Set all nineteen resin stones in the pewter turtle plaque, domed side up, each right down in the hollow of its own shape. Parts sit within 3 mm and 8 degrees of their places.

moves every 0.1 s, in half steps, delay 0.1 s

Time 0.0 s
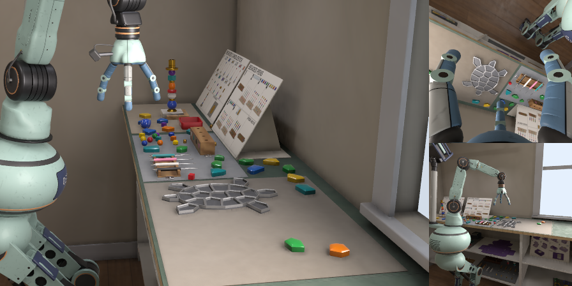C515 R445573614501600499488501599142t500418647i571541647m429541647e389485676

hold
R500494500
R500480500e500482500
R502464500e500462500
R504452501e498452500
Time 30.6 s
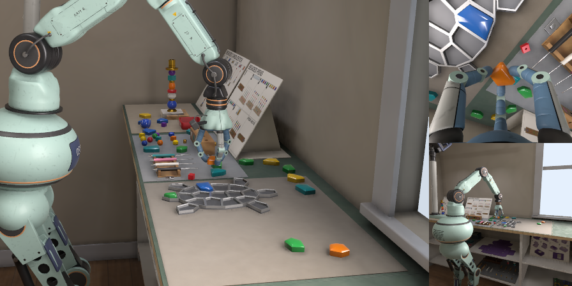C515 R503625657500600500467499594034t500475647i522513646m479513646e444499673

R548508390500456500500
R547514394500458498500
R539526411499466498500
R529536433499474498500
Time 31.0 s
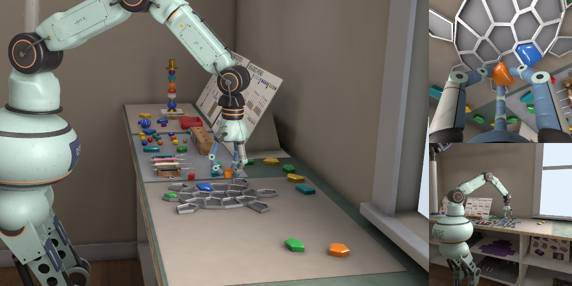C515 R513627634500600501439499579034t500475647i522513646m479513646e448510661

R517530463498484500500
R508518485
R502508499
R500502500500500498500i492497497
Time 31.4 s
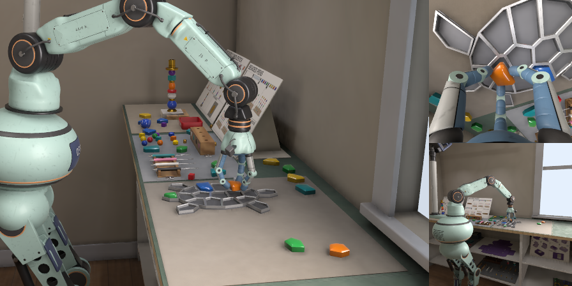C515 R516633627499600500432500573034t500475647i522513646m479513646e451519655

hold
R500500500
hold
hold
R498504500
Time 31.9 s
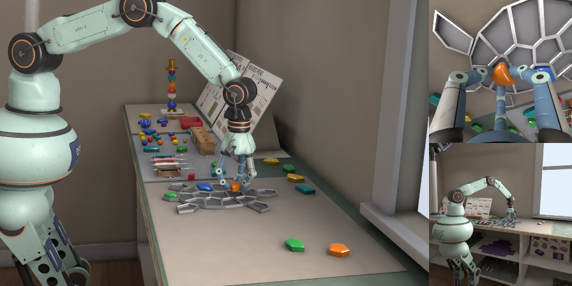C515 R516633627500600500432500573034t500475647i521513646m479513646e451519655

R499508498
R499510498
R500510500
R500510500
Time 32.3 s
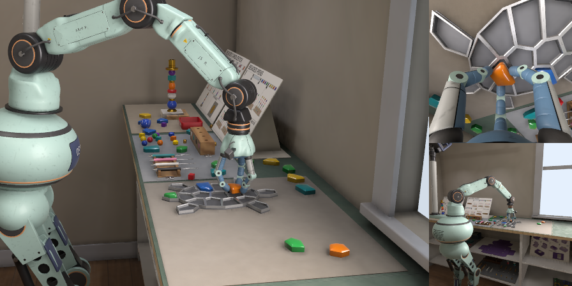C515 R515635627500600500432500573034t500475647i521513646m479513646e451520655

R500506500t500505498i494497497m506496497
Rt500502499i498499499m502499499
R500500500t500499500i501501500m499501500
Rt500497500i503502500m497502500
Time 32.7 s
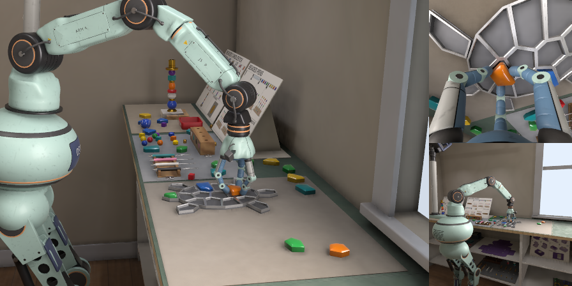C515 R515636627500600500432500573035t500475646i522513646m478513646e451521655

Rt500496500i503502500m497502500
hold
Rm499500500
Rt500499500i501500500m499500500
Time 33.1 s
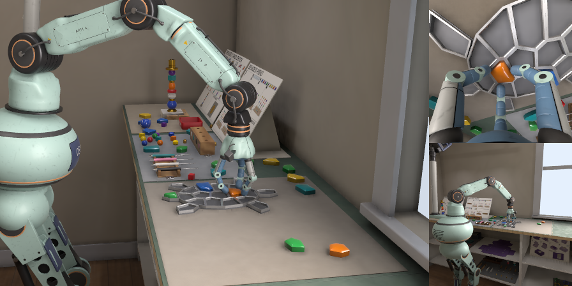C515 R515636627500600500432500573043t500471647i525515646m475515646e451521655

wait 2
R500486502
R496468507
R486452530
R474448555t500494500i506503500m495503500
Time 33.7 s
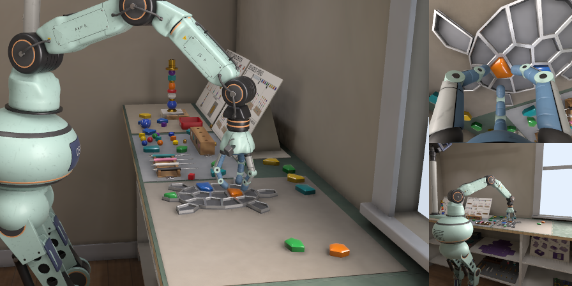C515 R515631628500600500432500573043t500471647i525515646m475515646e450518655

R463464583t500488500i510505500m490505500
R454486602
R450498609
R450500611t500498500
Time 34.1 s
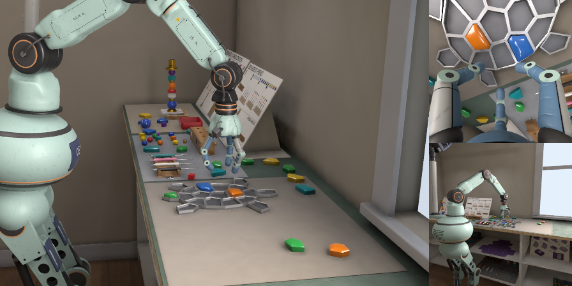C515 R506625647501600500432501573063t500460647i534519647m466519647e446504665

R450500611500502502500
R450500611
R450500611
R450500609
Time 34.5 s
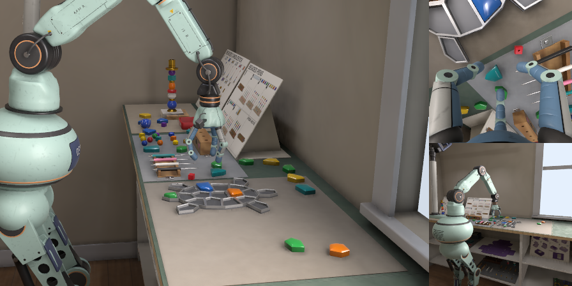C515 R495625671500600499432501574066t500459647i535520646m465520647e442495678

R450500611
R450500609
R450500611
R450500611
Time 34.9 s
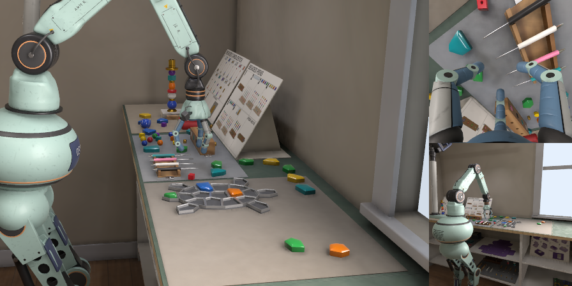C515 R484625696500600499432501574066t500459647i535520646m465520647e437490690

R450500609
R452500610
R452500610
R451498612
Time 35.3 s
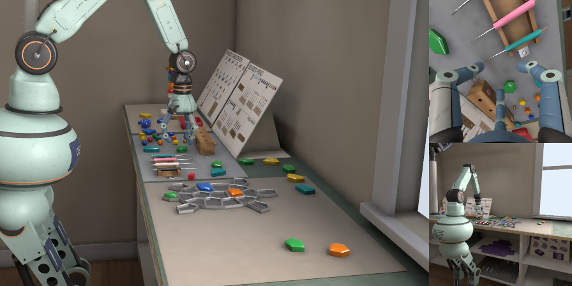C515 R474625720500600499432500574066t500459647i535520646m465520647e433488704

R450500611502502500500
R450500609
R452500610
R452500610
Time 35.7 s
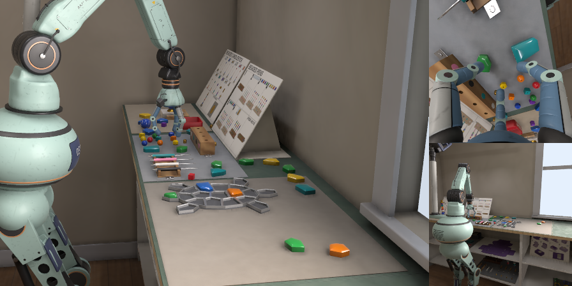C515 R463625744500600500433500574066t500459647i535520646m465520647e427487717

R452500610500500500500
R450500609
R450500609
R451502612
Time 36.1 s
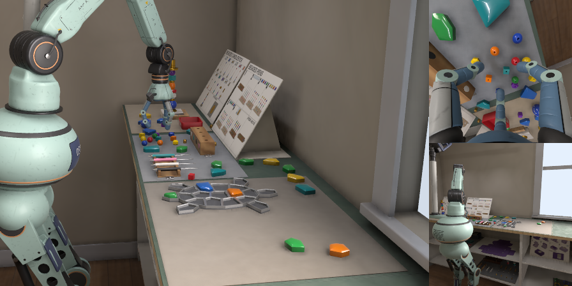C515 R452625769500600499433501574066t500459647i535520646m465520647e421490730

R452506610
R452510608
R461520589
R471526565
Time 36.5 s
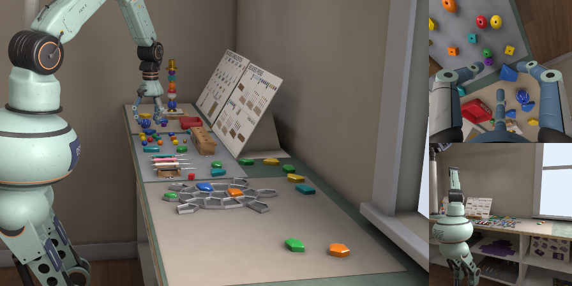C515 R441627792500600499433501574066t500459647i535520646m465520647e414496743

R484522537
R494514515
hold
R500502500
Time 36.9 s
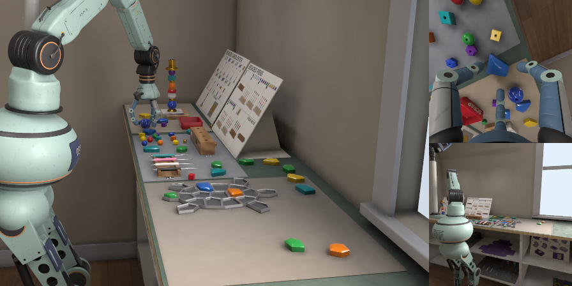C515 R438631799500600500433500574066t500459647i535520646m465520647e413501750

hold
hold
hold
R505506495500492500500t500502500i498499500m502499500
R508514492500484500500t500506499i493496499m507496499
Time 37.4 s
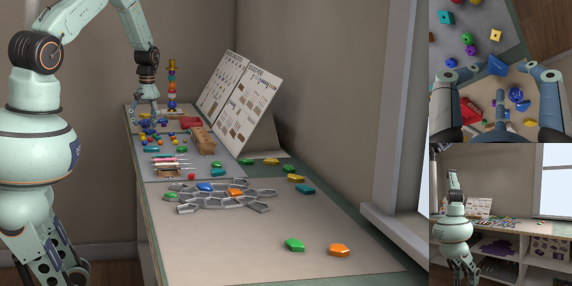C515 R438631799500600500433500574066t500459647i535520646m465520647e413501750

R508514492500484500500t500501500i498499500m502499500
R506510493500486500500t500505499i494497499m506497499
R503516497t500501500i499500500m501500500
R500526498t500504499i495497499m505497499
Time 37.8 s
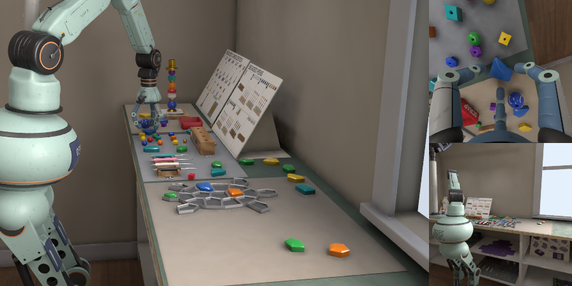C515 R440634798500600500425500566056t500463646i530518646m469518646e414503750

R500526500t500502501i499499501m501499501
R500518502t500502500i498498500m503498500
Rt500501501i501500501m499500501
R500502500
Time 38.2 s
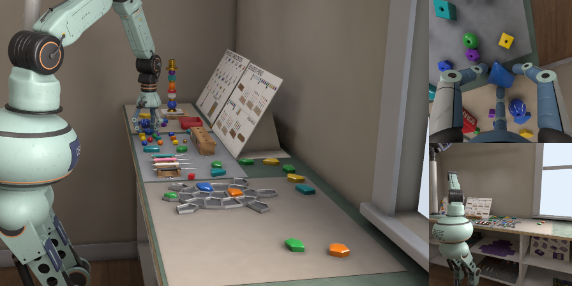C515 R440639798500600500425500566050t500466646i528516646m472516646e415506751

Rt500505500i496498500m504498500
Rt500505500
Rt500505500
Rt500505500i496498500m504498500
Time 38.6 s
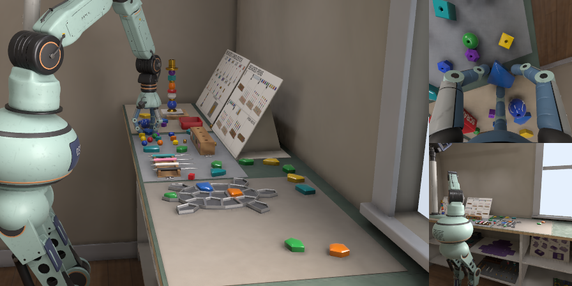C515 R440639798500600500425500566043t500470647i526515646m475515646e415506751

Rt500505500i496498500m504498500
Rt500501500i499500500m500499500
Rt500503498i496498498m504497498
Rt500506498i492495497m508495497
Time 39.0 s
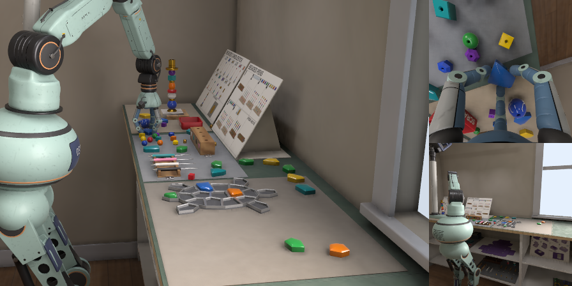C515 R440639798500600500425500566039t500473647i524514647m476514647e415506751

Rt500506498m508496497
R500494500t500506498m508496497
R500484500
R500474500
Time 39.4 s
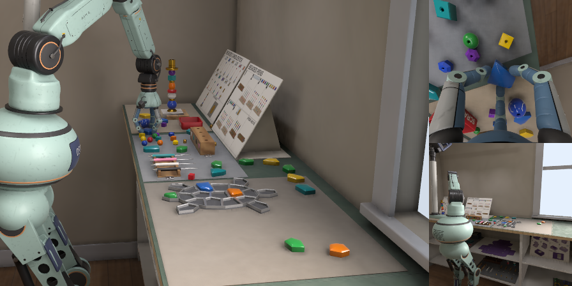C515 R440638797500600500425500566036t500474646i523513646m477513646e415506751

R500470500
R500474500
R500480500
R500488500
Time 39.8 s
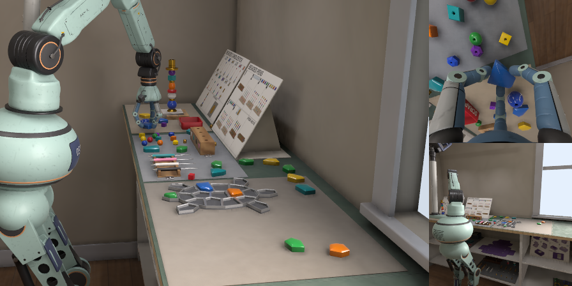C515 R440632797500600500425500566036t500474646i523513646m477513646e414502749

hold
hold
hold
R504490493
R507478479500502500500
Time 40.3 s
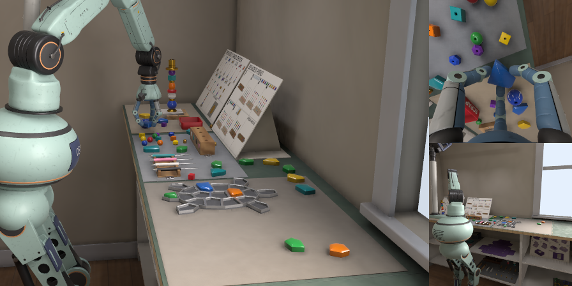C515 R440631797500600500425500566036t500474646i523513646m477513646e414501749

R518472451500504500500
R529472425500506500500
R536482404500510500500
R539494394500512500500
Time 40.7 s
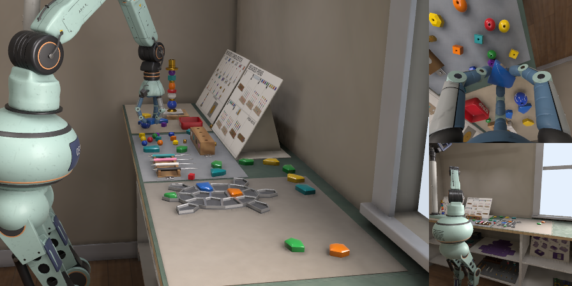C515 R445625785500600500427500568036t500474646i523513646m477513646e415495742

R542500391500512500500
R542500389498510501500
R542500391498510500500
R542500391498510500500
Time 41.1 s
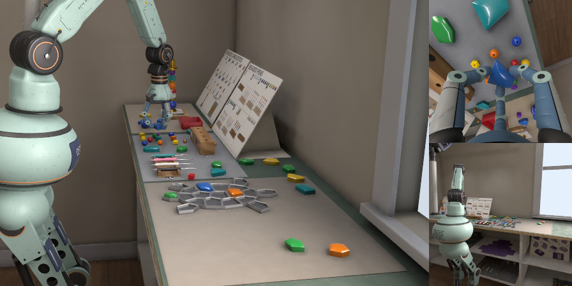C515 R454625761500600500433499574036t500474646i523513646m477513646e421489729

R542500391500510500500
R542500389500512500500
R542498391498512500500
R542500391498510500500
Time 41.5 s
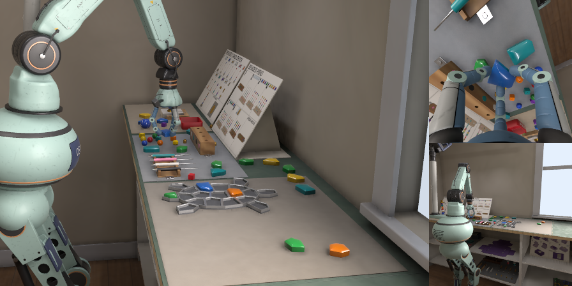C515 R463625737500600501440499580036t500474646i523513646m477513646e426486716

R543500393498510500500
R544500391498510500500
R544500389498512500500
R542500389498512500500
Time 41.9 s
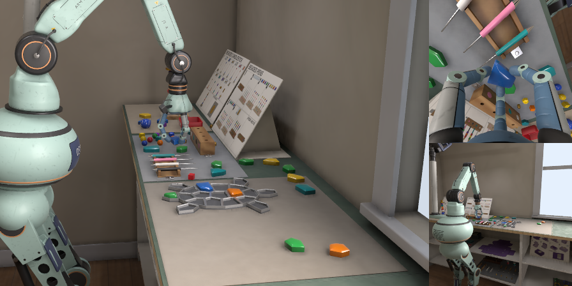C515 R472625713500600501446499584036t500474646i523513646m477513646e431486703

R542500391498510500500i492496497m508497498
R541500393498510500500
R541500393500510500500
R544500389500512500500
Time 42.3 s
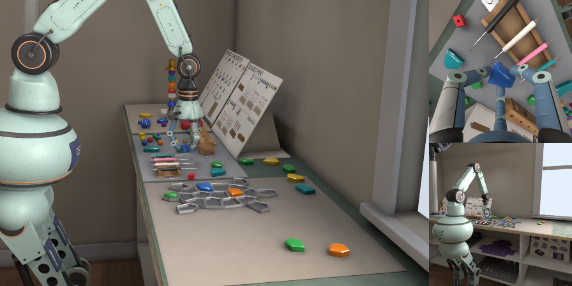C515 R481625689500600500453499588036t500474646i523513646m477513646e435488690

R544500389498512500500
R544500391498510500500
R542500391498510500500
R542500391498510500500
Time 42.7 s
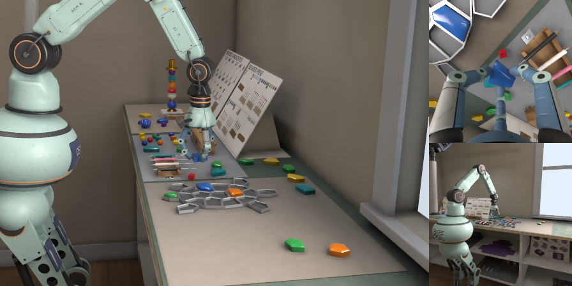C515 R491625665499600501460499592036t500474646i523513646m477513646e439492677

R542502389498512500500
R544502389499512498500
R544500391499510498500
R544500389500510500500
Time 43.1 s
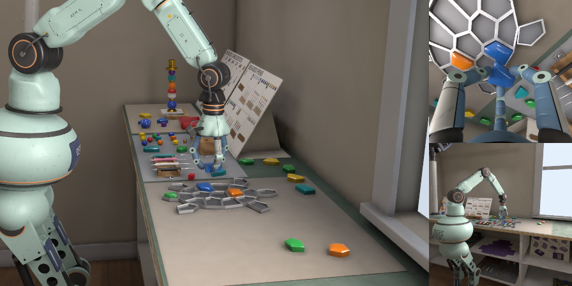C515 R500625640500600500468500595036t500474646i523513646m477513646e442500664

R541508393500510500500
R541516395498510500500
R534526414498510500500
R526534436
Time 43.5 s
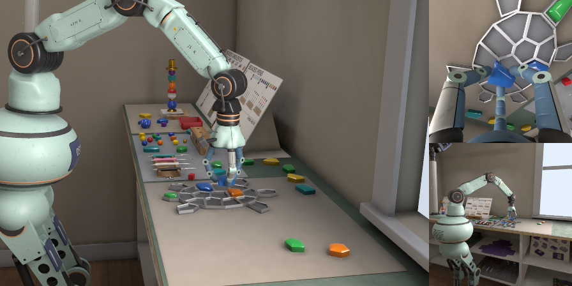C515 R509627617499600501475499597036t500474646i523513646m477513646e446512652

R515530465499504498500
R506516485
R500506498
hold
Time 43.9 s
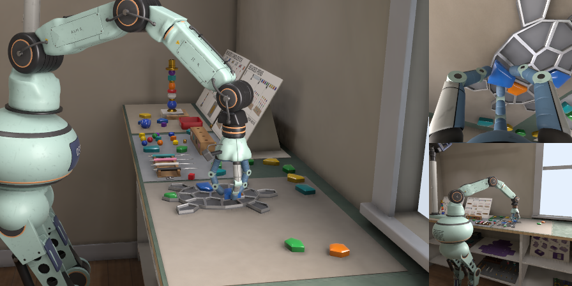C515 R511632610500600500478500598036t500474646i523513646m477513646e448522646

hold
hold
hold
R500504502
R500510502
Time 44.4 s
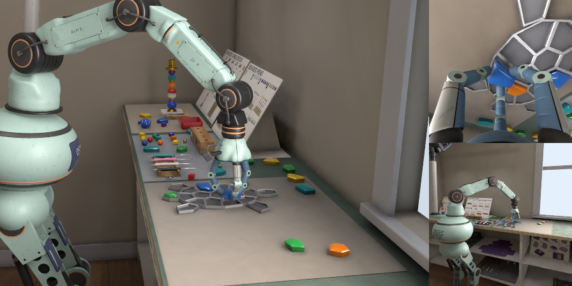C515 R511633611500600500478500598036t500474646i523513646m477513646e448522646

R500514502
R500512502
R500510500t500504499m508496497
R500508500t500503499i494497497m506497497
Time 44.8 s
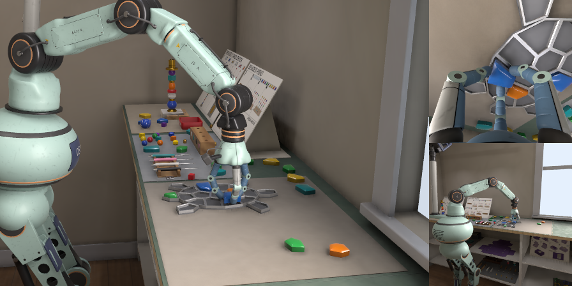C515 R511635611500600500478500598036t500474646i523513646m477513646e448523646

Rt500501499i498499499m502499499
Rt500499500i501501500m499501500
Rt500497500i503502501m497502501
Ri502502500
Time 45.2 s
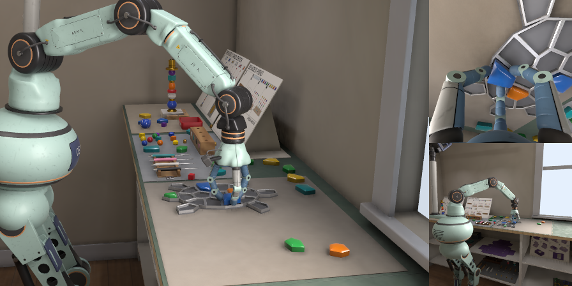C515 R511636611500600500478500598039t500473646i524514646m477514646e449524646

hold
Ri501501500
Rm498501500
Rm498502500
Rm497502500
hold
R500498500
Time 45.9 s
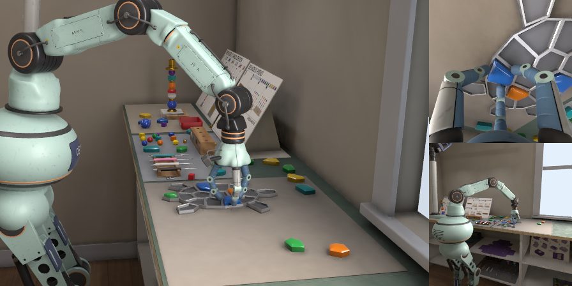C515 R511636611500600500478500598044t500471646i526515646m474515646e449524646

R500484502
R496466507m500500501
R489440528t500499500i501500500
R480426555t500493500i506503500m495502500
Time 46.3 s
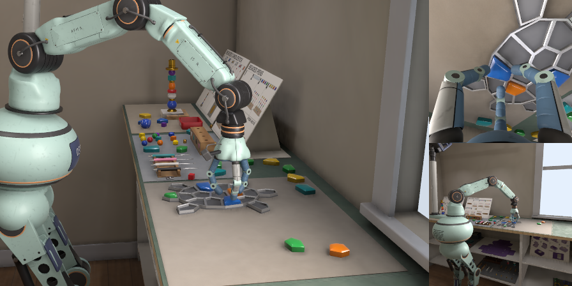C515 R510631612500600500478500598045t500471646i526515646m473516647e448521647

R470438585500502500500t500490500i508504500m493503499
R463460606i507504500m493503499
R461482614501502502500m496502500
R461494616501502502500
